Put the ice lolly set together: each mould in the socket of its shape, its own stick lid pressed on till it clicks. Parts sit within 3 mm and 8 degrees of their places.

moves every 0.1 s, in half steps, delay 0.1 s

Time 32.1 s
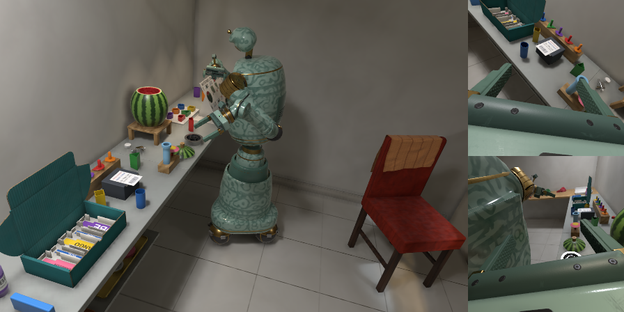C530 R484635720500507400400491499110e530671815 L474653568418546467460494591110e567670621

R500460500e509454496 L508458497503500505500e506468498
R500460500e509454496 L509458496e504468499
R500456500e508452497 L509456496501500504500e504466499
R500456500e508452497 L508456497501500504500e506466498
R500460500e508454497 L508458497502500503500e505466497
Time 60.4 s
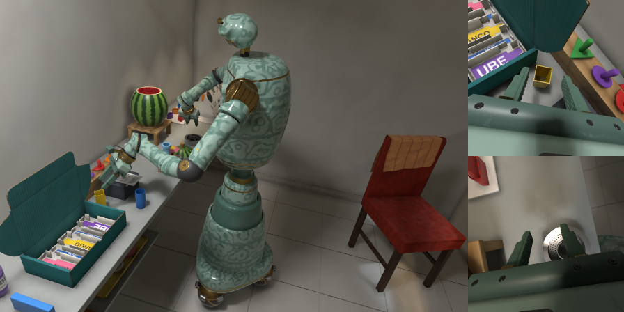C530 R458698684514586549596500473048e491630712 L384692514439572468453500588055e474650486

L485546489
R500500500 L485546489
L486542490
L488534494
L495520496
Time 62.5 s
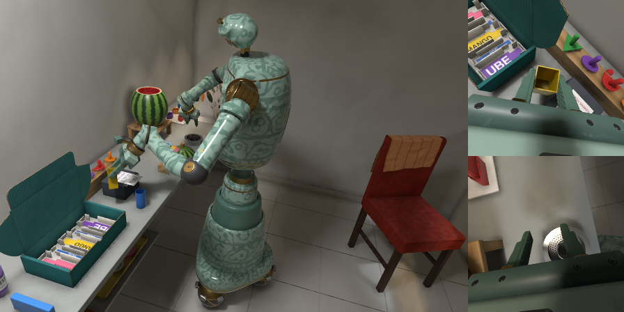C530 R458699684514586549596500473048e491630712 L393679517434572476466500594034e479647478

L515394482500516500500
L511394478500516500500
L510394476500516500500
L508394477500516500500
L509394479502516499500
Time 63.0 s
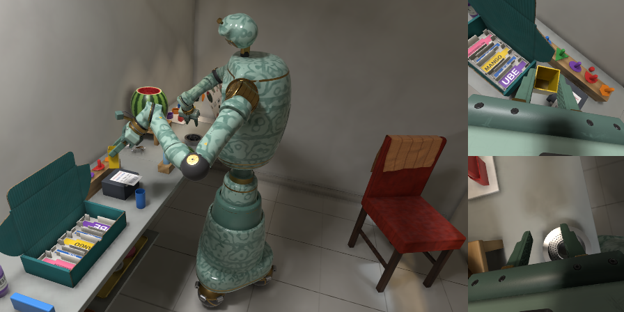C530 R458699684514586549596500473048e491630712 L398652513431571486480500598034e480633466

L509398479502514499500
L509406479500514500500
L507426483500510500500
L505450489500506500500
L502476496500504500500
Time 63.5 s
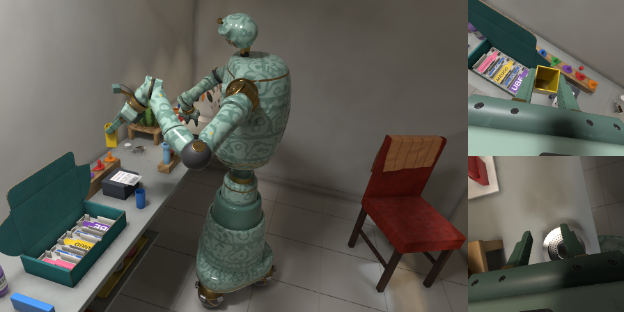C530 R458699684514586549596500473048e491630712 L400628508431572495492500600034e481618459

L502492499
hold
hold
hold
Le506472488
L500498500e510452483
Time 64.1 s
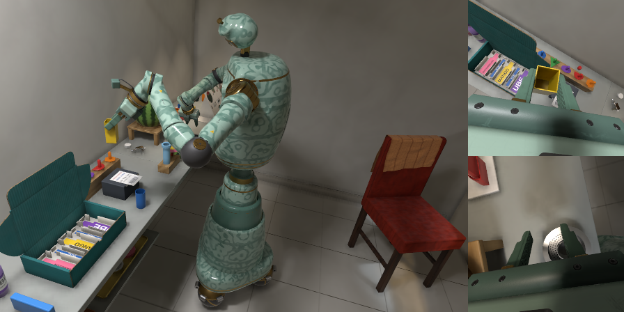C530 R458699684514586549596500473048e491630712 L401624507431572496495500600034e481617459

Le511452485
Le511456488
Le510460490
Le510464490
Le507464495
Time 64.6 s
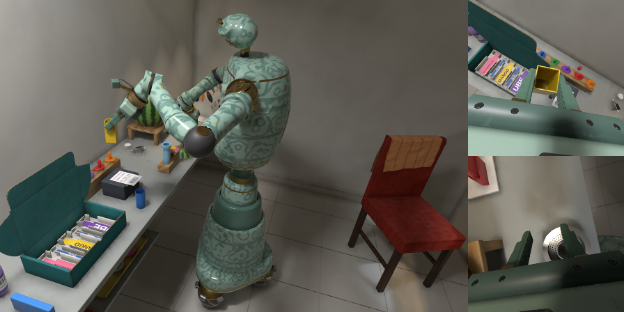C530 R458699684514586549596500473048e491630713 L401624507431572496495500600034e483605455

Le507470495
Le508474494
hold
hold
L500500500
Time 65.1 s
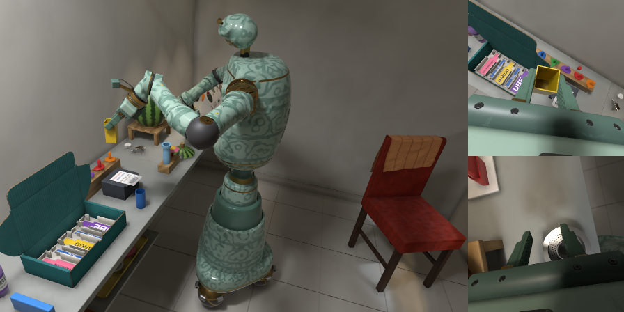C530 R458699684514586549596500473048e491630713 L401624507431572496495500600034e485598454

hold
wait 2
B501499496
B502496488
B503493480
B505490474
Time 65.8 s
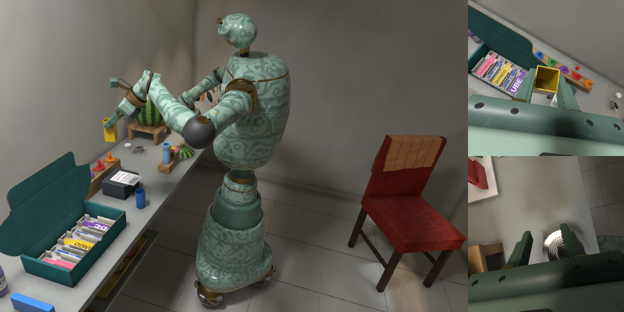C530 R459698686515586549596500471048e492630714 L398624510431572498497500600034e482598456

B506488467
B507486460
B507483453
B508480447
B509478441
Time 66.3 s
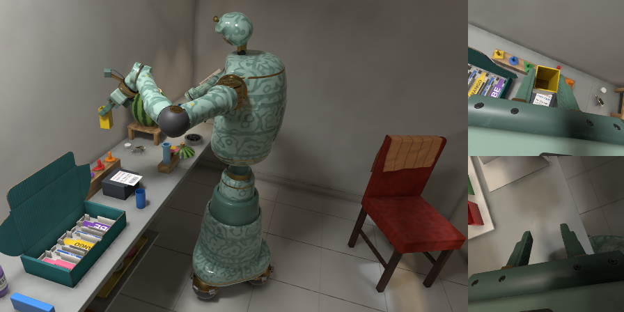C530 R472698703522586546590500457048e506630725 L386624538431572508511500599034e463598470

B511477436
B511475432
B511474428
B512472424
B512471421
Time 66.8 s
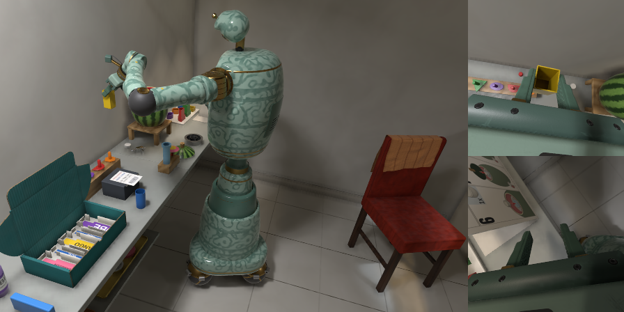C530 R498699728533586539577500436048e536630739 L374624589435572525536500593034e432598503

B512470419
B513469417
B513469415
B513469415
B513469415
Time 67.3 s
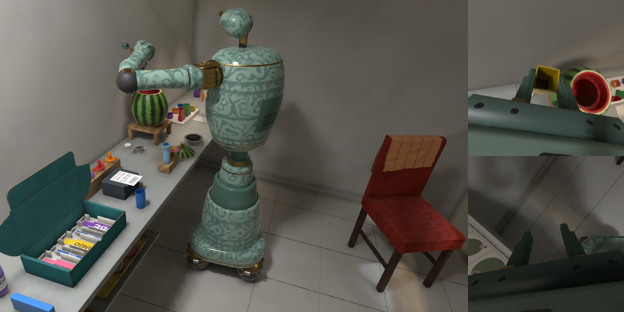C530 R538699748543586527553500415048e577630747 L377624654446572543563500578034e407598553

B513469416
B512469418
B512470420
B512472423
B512473426
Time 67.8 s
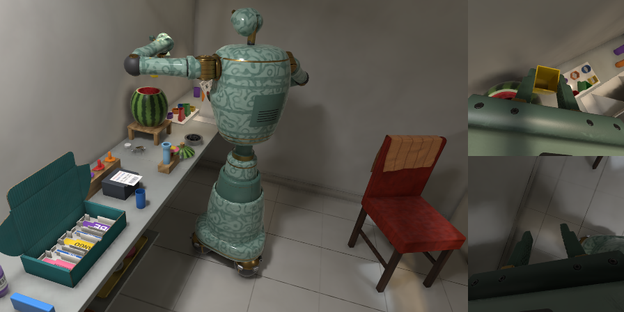C530 R582699755550586513525500403048e620630742 L400624714462572558583500555034e397598610

B511474430
B510476435
B510478440
B509480445
B508482451
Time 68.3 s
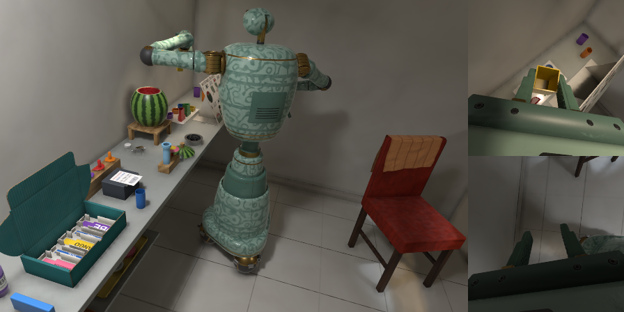C530 R617699750551586500501500400048e652630728 L431624755477572565594500533034e403598657

B507485458
B506487464
B505489471
B504492479
B502495486
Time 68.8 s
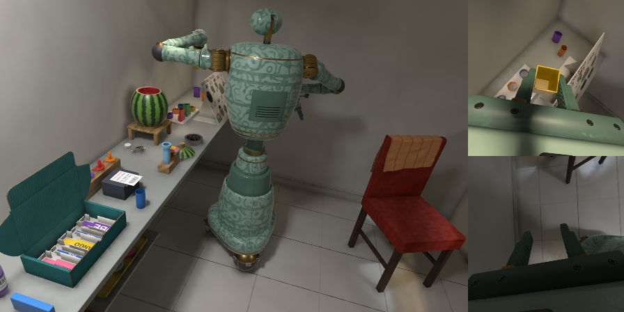C530 R636699744551586493487500401048e669630716 L453624775486572568598500520034e412598683

B501498493
hold
hold
hold
hold
